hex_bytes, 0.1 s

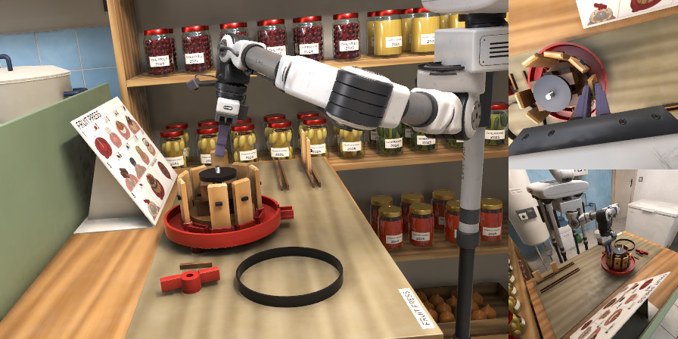R -98 260 1100, -26 97 -1, -5 -1 100, 9. Base. Camera 432, -2 27 96, 100 8 0

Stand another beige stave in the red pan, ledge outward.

8007EE809800800800FFF800800800
